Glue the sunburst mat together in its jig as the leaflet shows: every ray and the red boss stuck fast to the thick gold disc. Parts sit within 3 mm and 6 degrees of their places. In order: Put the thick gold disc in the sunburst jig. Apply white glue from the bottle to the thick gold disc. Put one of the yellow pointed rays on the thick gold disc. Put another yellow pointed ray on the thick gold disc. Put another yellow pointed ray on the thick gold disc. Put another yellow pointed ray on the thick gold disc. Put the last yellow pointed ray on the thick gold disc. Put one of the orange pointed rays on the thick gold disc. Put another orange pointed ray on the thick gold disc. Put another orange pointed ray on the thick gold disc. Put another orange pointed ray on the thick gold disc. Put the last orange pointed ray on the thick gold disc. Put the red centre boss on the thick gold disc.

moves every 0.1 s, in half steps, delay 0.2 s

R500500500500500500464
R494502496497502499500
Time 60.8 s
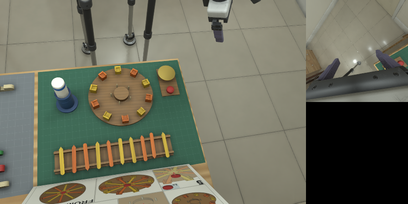C564 R567622378543589517477529407110e580565450

R483504493494504496500
R463512483487508491500
R441522471480512485500
R424534464474516479500
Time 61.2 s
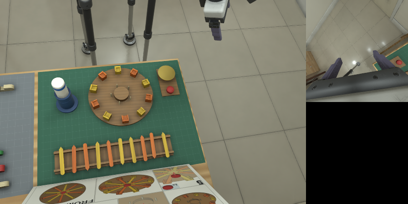C564 R563623376547588511475525407080e580564449

R415544459470518479500
R415556459470520479500e487502406
R420566463471518481500e481514389
R431578469475514485500
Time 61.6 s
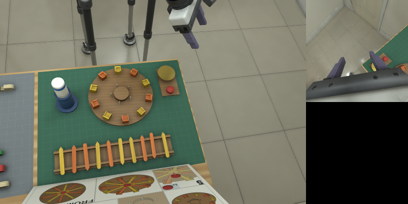C564 R545633367560579486465510407074e577563433

R447584474481512489500
R467576483490508494500
R483562493495504498500
R493542499
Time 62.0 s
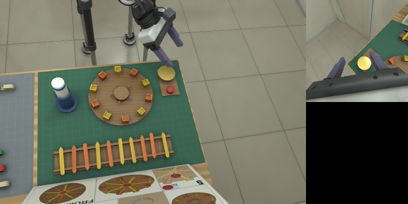C564 R534650362565570470457501409074e572570410

R498524501
R500510500
R500506500
hold
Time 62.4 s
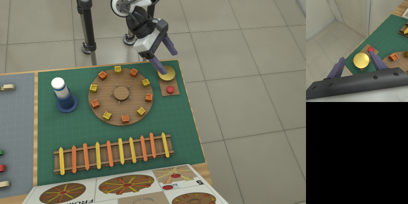C564 R533656362565569469457500410074e572574406

hold
R500502500
R501518493
R501534488
R501540488502500499500
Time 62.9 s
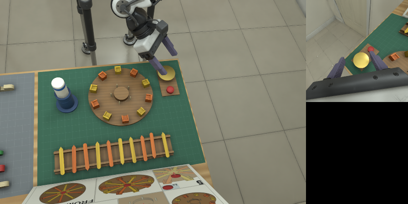C564 R533657362565570469457500410074e572575405

R500534491
R500524496
R499514498
R500506500
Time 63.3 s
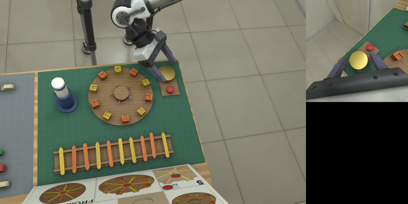C564 R533665359565569470457501410074e571580401

R500502500
hold
R500500500500500500480
hold
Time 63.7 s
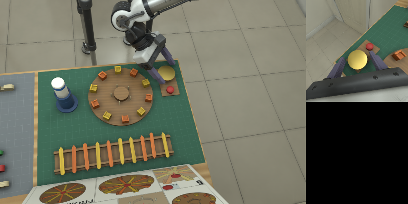C564 R533666359565570470457501410074e571581401

hold
hold
hold
hold
hold
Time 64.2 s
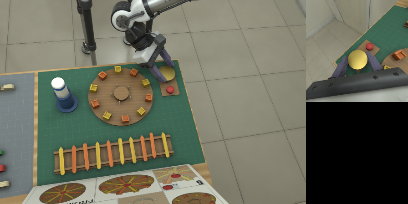C564 R533666359565570470457501410057e571581401

R500500500500500500496
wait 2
R500484500
R495470498
R469464482
R436468460
R409480446
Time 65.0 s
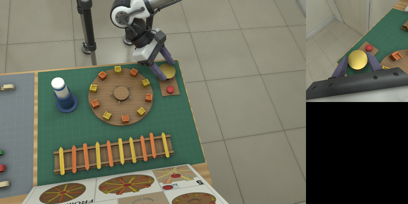C564 R531661358565570469457501410057e570579400

R397492439e418516404
R394502438e395490409
R400508442e398494423
R422514454e426514445
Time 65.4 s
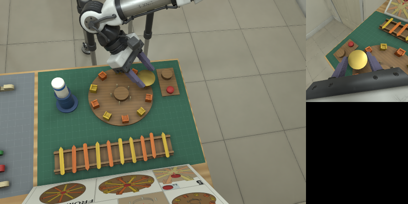C564 R509659345565569470457501410057e552580381

R448522470e447510464
R475520485e464494482
R491514495e481488494
R500508500e493492499
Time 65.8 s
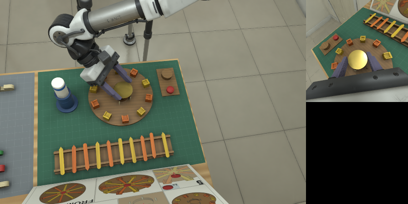C564 R497662338566569470457501410057e539581372

hold
R500502500
hold
hold
hold
